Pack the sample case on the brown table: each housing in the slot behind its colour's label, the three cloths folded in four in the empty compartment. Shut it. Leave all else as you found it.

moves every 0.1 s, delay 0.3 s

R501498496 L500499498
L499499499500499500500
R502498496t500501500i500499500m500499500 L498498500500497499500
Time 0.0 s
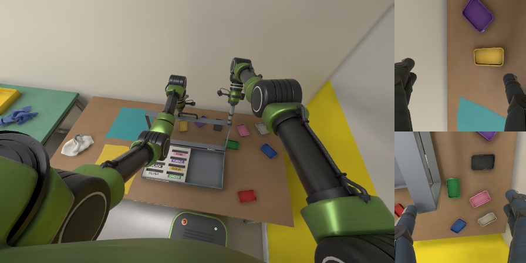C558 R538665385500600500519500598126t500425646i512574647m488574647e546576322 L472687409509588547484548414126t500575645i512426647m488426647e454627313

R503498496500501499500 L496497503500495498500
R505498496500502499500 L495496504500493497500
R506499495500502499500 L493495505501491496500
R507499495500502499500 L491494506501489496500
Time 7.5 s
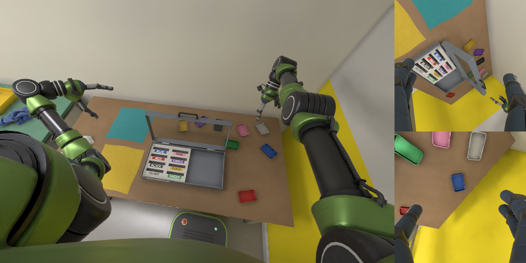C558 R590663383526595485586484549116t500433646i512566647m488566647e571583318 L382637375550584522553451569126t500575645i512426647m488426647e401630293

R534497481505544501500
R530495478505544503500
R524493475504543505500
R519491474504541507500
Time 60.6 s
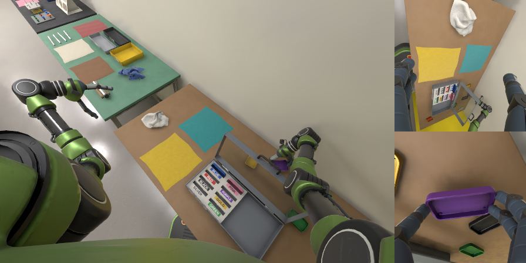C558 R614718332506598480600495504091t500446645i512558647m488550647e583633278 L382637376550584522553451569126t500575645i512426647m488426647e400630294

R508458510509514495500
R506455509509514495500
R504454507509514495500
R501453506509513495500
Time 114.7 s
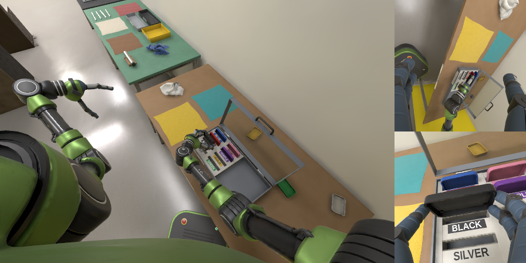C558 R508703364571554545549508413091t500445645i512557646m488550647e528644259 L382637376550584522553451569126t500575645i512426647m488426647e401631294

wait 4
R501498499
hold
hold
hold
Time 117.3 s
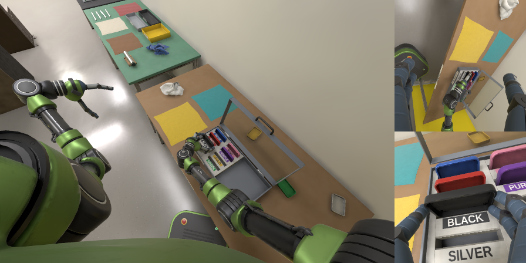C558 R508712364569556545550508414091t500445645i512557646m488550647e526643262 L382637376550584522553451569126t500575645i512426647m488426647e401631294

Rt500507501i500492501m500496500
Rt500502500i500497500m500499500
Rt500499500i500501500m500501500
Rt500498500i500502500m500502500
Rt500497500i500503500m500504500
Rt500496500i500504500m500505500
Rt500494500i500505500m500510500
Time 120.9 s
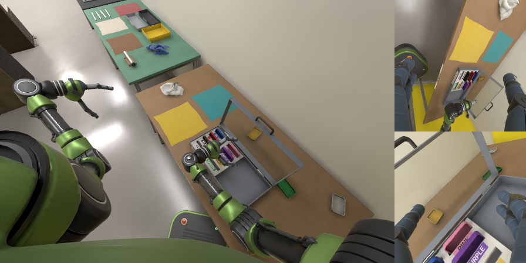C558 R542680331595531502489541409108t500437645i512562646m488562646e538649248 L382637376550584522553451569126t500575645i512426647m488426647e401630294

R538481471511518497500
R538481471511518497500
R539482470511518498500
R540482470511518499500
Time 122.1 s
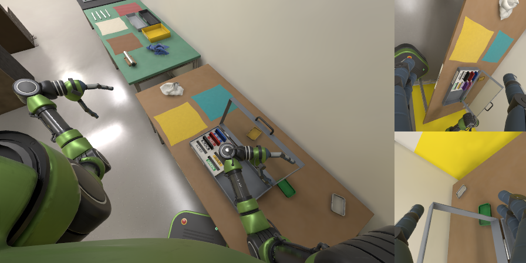C558 R583662300580540454441569457111t500435645i512563646m488563647e550652235 L382637376550584522553451569126t500575645i512426647m488426647e401630294

R539498475512514508500
R536500477512513508500
R525501484509509505500
hold
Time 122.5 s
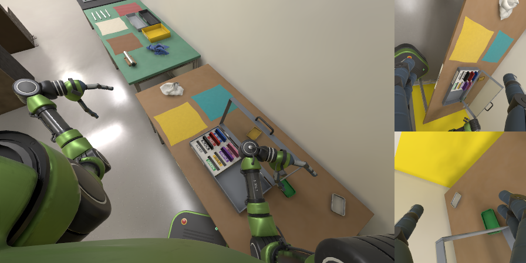C558 R597660291565554447429567480112t500435645i512564646m488564647e551652231 L382637376550584522553451569126t500575645i512426647m488426647e401630294

hold
R501500499500500500500
hold
R503500498500501501500
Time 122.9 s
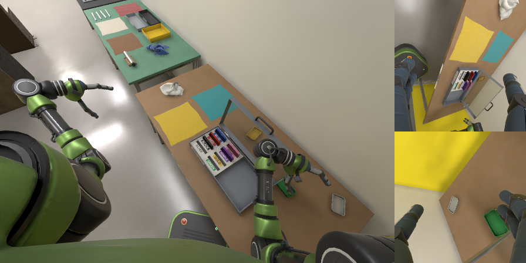C558 R604661286557563446423564494112t500435645i512565646m488564647e551652230 L382637376550584522553451569126t500575645i512426647m488426647e401630294

R514503493504505503500
R526505487509510506500t500499500m500501500
R535509483512513507500
R537511482514514508500
R537513484514515507500
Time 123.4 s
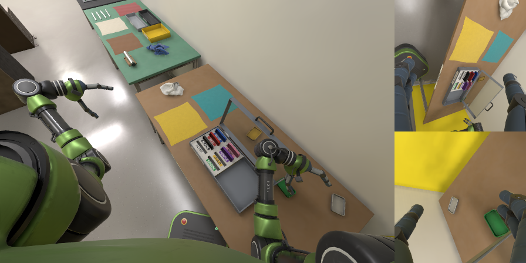C558 R607661285553565446422562499112t500435645i512565646m488564647e551652231 L382637376550584522553451569126t500575645i512426647m488426647e401630294

R537514486514515506500
R537517488513515505500
R537519490513516505500
R538521492512517504500
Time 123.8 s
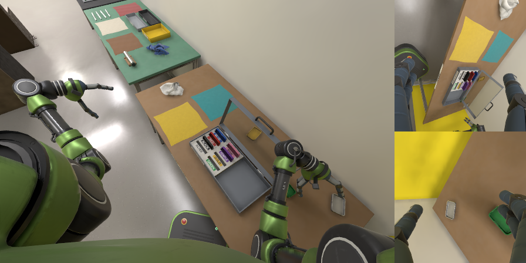C558 R618665280539577449418554520114t500434645i512565646m488565646e552652233 L382637376550584522553451569126t500575645i512426647m488426647e401630294

R538522494511517502500i500501500m500501500
R538524496510518501500
R537525497509519500500
R536525499508520499500
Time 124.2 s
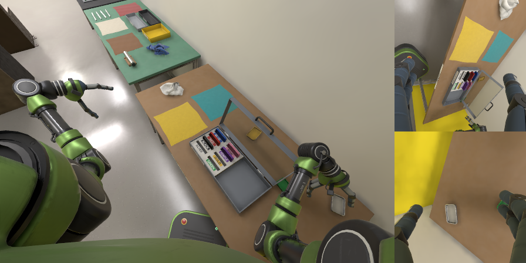C558 R632673277522587456423543547114t500434645i512565646m488565646e559651241 L382637376550584522553451569126t500575645i512426647m488426647e401630294

R535526500507520498500t500499500
R534525502506520498500
R533525502506520497500
R531524502506520496500
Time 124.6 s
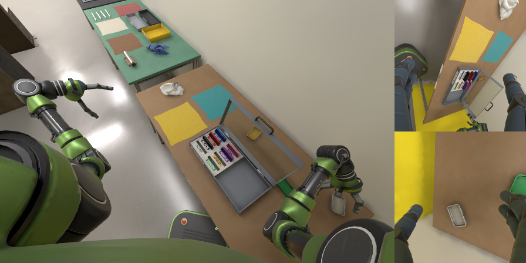C558 R645682276512592462436537568115t500434645i512566646m488566646e569648249 L382637376550584522553451569126t500575645i512426647m488426647e400630294

R529523502507520495500
R527522502507519495500
R525521502508519495500
R522519502508518494500
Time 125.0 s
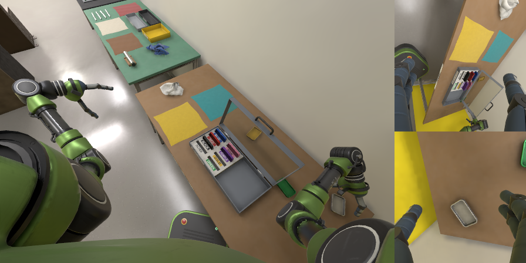C558 R656691278507594466457533584116t500433645i512566646m488566646e580643255 L382637376550584522553451569126t500575645i512426647m488426647e400630294

R520517501508518494500
R518515501508518493500
R517514500508518493500
R515512501508517493500
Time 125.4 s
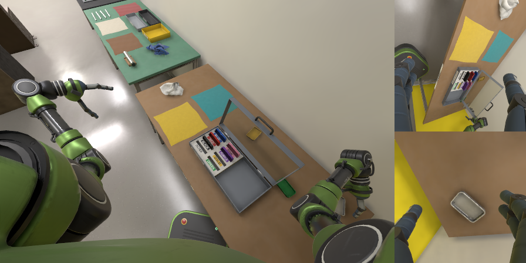C558 R664698279506596472477528593116t500433645i512566646m488566646e588639259 L382637376550584522553451569126t500575645i512426647m488426647e400630294

R513511500508516493500
R512510500508516493500
R511509500507515493500
R510508500506514494500
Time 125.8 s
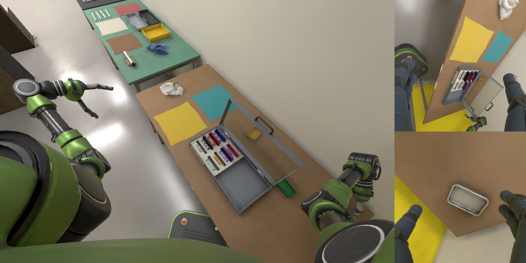C558 R671704280509598481503519598116t500433645i512566646m488566646e596634261 L382637376550584522553451569126t500575645i512426647m488426647e400630294

R508507500506513494500
R507506500505513494500
R506505499505512494500
R506504499504510495500
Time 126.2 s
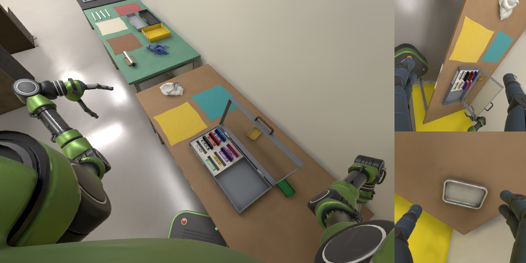C558 R674707280514598486520511597116t500433645i512566646m488566646e599633261 L382637376550584522553451569126t500575645i512426647m488426647e400630294

R505504498504509496500
R504503499503508497500
R503502499503507497500
R503501499502506497500
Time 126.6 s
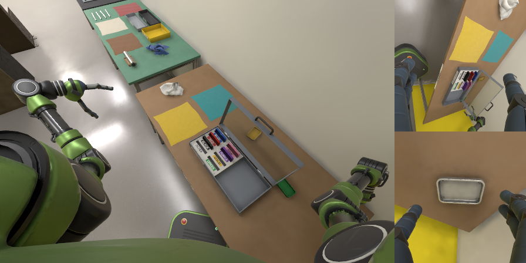C558 R677709280519598490535503594116t500433645i512566646m488566646e601632260 L382637376550584522553451569126t500575645i512426647m488426647e400630294

R502501499502505498500
hold
hold
hold
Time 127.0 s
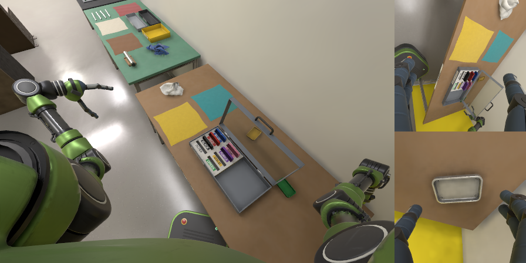C558 R678710280522597491543499590116t500433645i512566646m488566646e602631260 L381637376550584522553451569126t500575645i512426647m488426647e400630294

hold
hold
R499500499
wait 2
R499502499 L500502499
R499508499e499509501 L500508499e500508501
R499514499e499516501 L500514499e500515501
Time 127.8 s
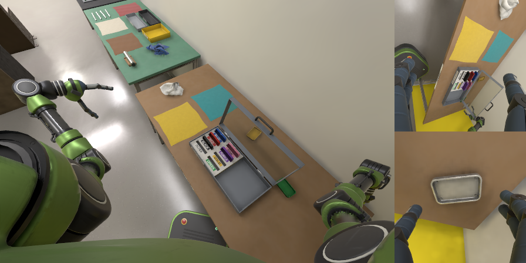C558 R678711280522597492546497589116t500433645i512566646m488566646e602631260 L382637376550584522553451569126t500575645i512426647m488426647e400630294

R500517499e499520500 L500517498e500519501
R500513499e500515501 L500513499e500514501
hold
R500502499
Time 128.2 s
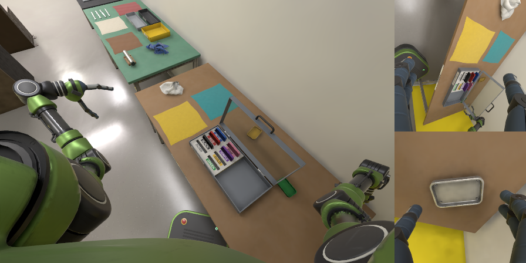C558 R678711280522597492545497589116t500433645i512566646m488566646e602631260 L382637376550584522553451569126t500575645i512426647m488426647e400630294

hold
hold
R500502498
R500505498500500499500
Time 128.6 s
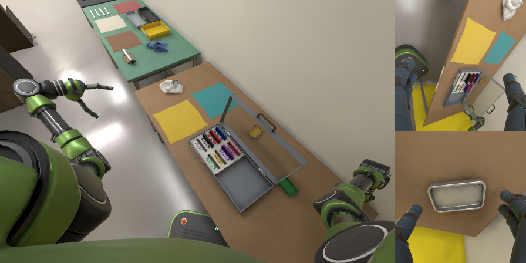C558 R678711280522597491546497589116t500433645i512566646m488566646e602631260 L382637376550584522553451569126t500575645i512426647m488426647e400630294

R500509497
R500511497
R500511497
R499511498
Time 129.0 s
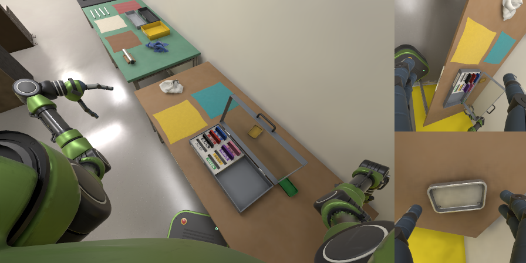C558 R678712280523597491545497589116t500433645i512566646m488566646e602631260 L382637376550584522553451569126t500575645i512426647m488426647e400630294

R499511498
R500509499
R500506499
hold
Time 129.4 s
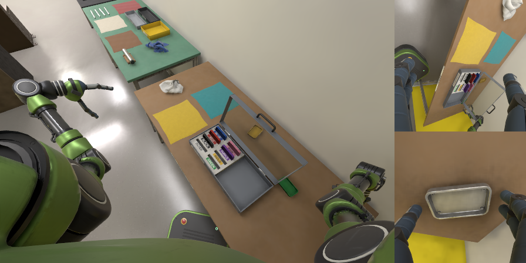C558 R678717280523597491546497589116t500433645i512566646m488566646e604629260 L382637376550584522553451569126t500575645i512426647m488426647e400630294

hold
hold
Rt500505500i500495500m500495500
Rt500513500i500487500m500488500
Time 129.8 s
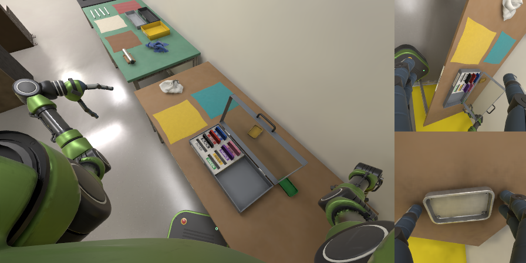C558 R678718279523597491545497589116t500433645i512566646m488566646e605628261 L382637376550584522553451569126t500575645i512426647m488426647e400630294

Ri500487500m500488500
Rt500505500i500499500m500499500
Rt500503501i500497501m500498501
Rt500508501i500493501m500495501
Rt500510501i500489501m500491501
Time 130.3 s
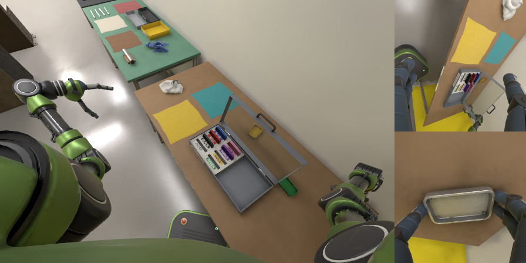C558 R678718279523597491545497589097t500442645i512556646m488556646e605628261 L382637376550584522553451569126t500575645i512426647m488426647e400630294

hold
Rt500511501i500489501m500491501
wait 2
R500495499
R499490500
R499486501
R498484503499499500500m500494500
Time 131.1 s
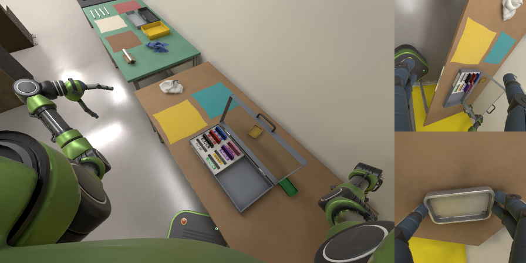C558 R678718280523597491545497589095t500443646i512556647m488555647e605629261 L382637376550584522553451569126t500575645i512426647m488426647e400630294

R497483507498496500500i500488501m500499500
R495483513498494500500
R494484518497492500500
R493486521497491500500
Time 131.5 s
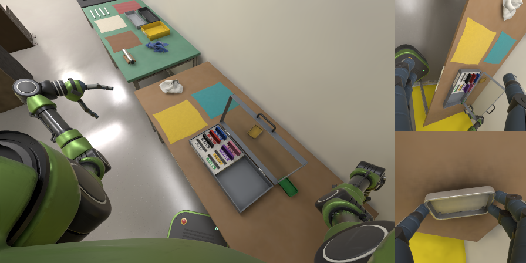C558 R678714280523597491545497589091t500445646i512557647m488549648e602631260 L382637376550584522553451569126t500575645i512426647m488426647e400630294

R492487523497490500500
R491486525496489500500
R490485527496488500500
R490483529496487501500
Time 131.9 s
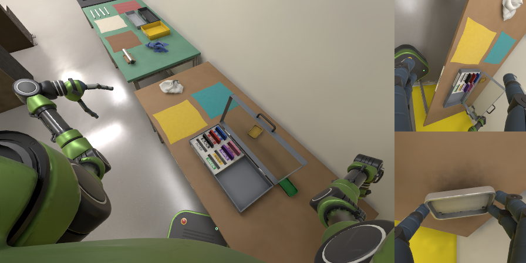C558 R676709286524597490537500593091t500445646i512557647m488550648e600631262 L382637376550584522553451569126t500575645i512426647m488426647e400630294

R490482530497486501500
R491481532497486502500
R492480532497485502500i500486501m500501500
R492479532496484503500
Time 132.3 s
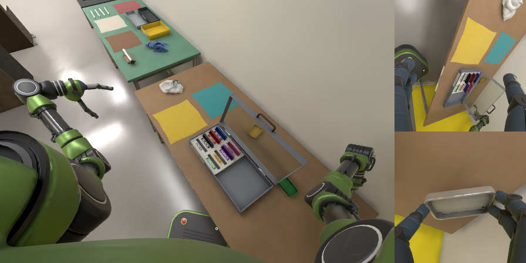C558 R673703297525596489521506598091t500445646i512557647m488550648e596631268 L382637376550584522553451569126t500575645i512426647m488426647e400630294

R493478532496483503500
R493477533496483503500
R495475533497483504500
R495475532496482504500
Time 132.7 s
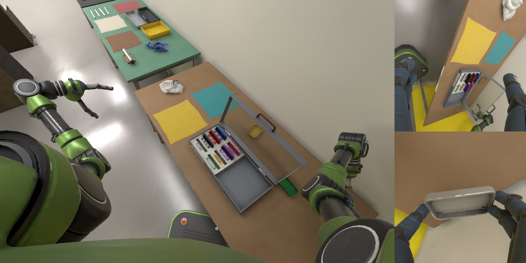C558 R670696309524596490502510599091t500445646i512557647m488550648e595629274 L382637376550584522553451569126t500575645i512426647m488426647e400630294

R496474530496482505500
R496474529495482505500
R496472528494481505500
R496472525493481505500
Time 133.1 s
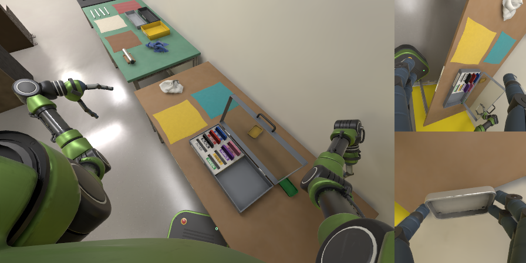C558 R668689319522597490483514598091t500445646i512557647m488550648e595626278 L382637376550584522553451569126t500575645i512426647m488426647e400630294

R495471523492482505500
R496471520491482505500
R496471516490483504500
R497472512488483504500
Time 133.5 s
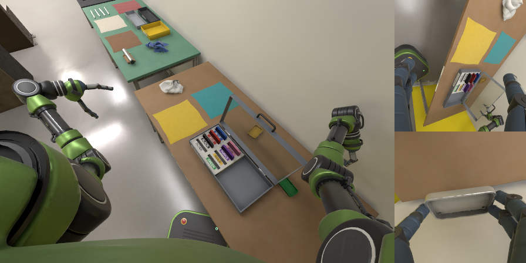C558 R666678331518597487457520588091t500445646i512557647m488550648e595619286 L382637376550584522553451569126t500575645i512426647m488426647e400630293

R497473506486485504500
R497474500485487503500
R497478492483490502500
R497481485481492501500
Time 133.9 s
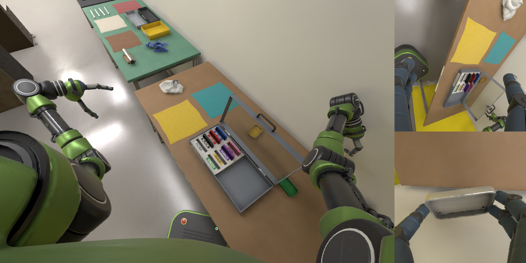C558 R665668336517596477439528574091t500445646i512557647m488550648e594614292 L382637376550584522553451569126t500575645i512426647m488426647e400630293

R496486477480495500500
R494491472479498498500
R491497467480501496500
R488501467480502493500
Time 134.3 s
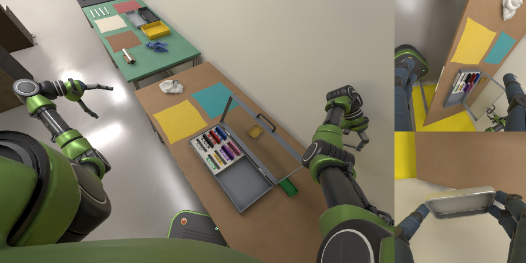C558 R664661334518591462430539560091t500445646i512557647m488550648e593612294 L382637376550584522553451569126t500575645i512426647m488426647e400630293

R485505467481502491500
R481507470482501488500
R478510473484499486500
R475511477486497484500
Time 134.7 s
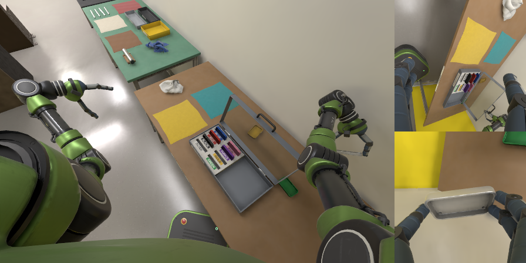C558 R661659323522578441432555548091t500445646i512557647m488550648e590617292 L382637376550584522553451569126t500575645i512426647m488426647e400630293

R474512482488494484500
R473512486490492484500
R472511490492490484500
R472510492493489484500
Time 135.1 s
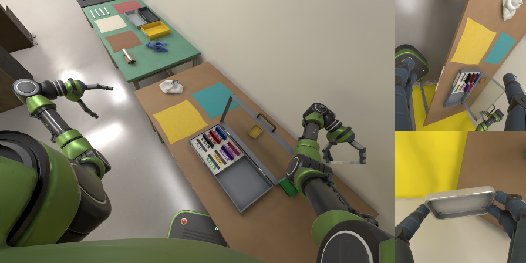C558 R654662314534560427442574534091t500445646i512557647m488550648e583626286 L382637376550584522553451569126t500575645i512426647m488426647e400630293

R502500500500500500500 L502500500
hold
hold
hold
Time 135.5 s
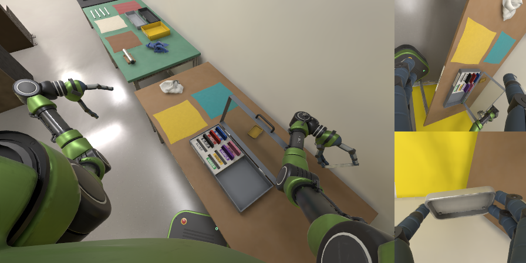C558 R650663312545550426451583526091t500445646i512557647m488550648e578632283 L382638376550584522553450569126t500575645i512426647m488426647e401631294

hold
R500498499500500500500
R500494499
R501492500
